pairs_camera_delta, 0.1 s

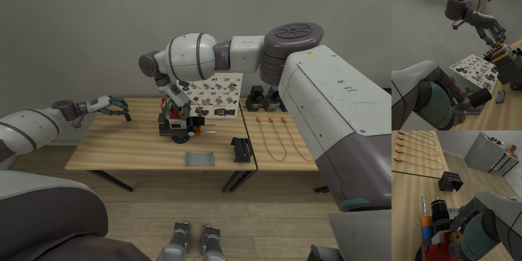R -79 -95 678, -7 53 85, 78 56 -29, 20, tips 21 37 153, 34 77 155, 9 78 154. L -430 -121 781, 55 18 82, -67 68 30, 14, tips 22 -39 153, 34 -73 155, 9 -74 154. Base. Head 8 54. Camera 718, 0 -59 -81

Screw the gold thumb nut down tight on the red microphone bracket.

R: position x=+1 y=+1 z=+0 rotation rx=+0.0 ry=+13.4 rz=+19.4 grip=-15 thumb thumb_x=+1 thumb_y=+8 thumb_z=-2 index index_x=-1 index_y=-6 index_z=-1 middle middle_x=+0 middle_y=-3 middle_z=-1 | L: position x=+0 y=+0 z=+0 grip=-14 thumb thumb_x=+2 thumb_y=-18 thumb_z=-5 index index_x=-2 index_y=+9 index_z=-3 middle middle_x=+0 middle_y=+9 middle_z=-4 | base forward=+0 left=+0 turn_left=+0.0
